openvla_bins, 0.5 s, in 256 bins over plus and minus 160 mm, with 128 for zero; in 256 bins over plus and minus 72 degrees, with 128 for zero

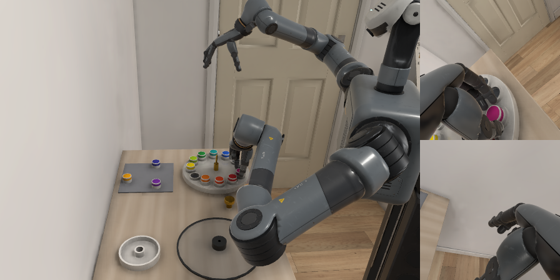R 44 -262 1246, -4 88 47, -95 -17 25, 96, tips 17 -13 122, 29 106 123, 6 107 125, -18 107 121. L 101 92 1146, -7 88 47, 5 47 -88, 26, tips 16 -25 124, 25 -68 124, 6 -68 124, -14 -43 56. Base. Camera 666, 4 -88 -47

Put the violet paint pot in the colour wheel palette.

128 128 128 128 128 128 255 128 128 128 128 128 128 128 128 128 128 128 128 75 93 99 129 112 118 94 128 131 128 128 125 128 128 125 129 128 130 135 128 128 128
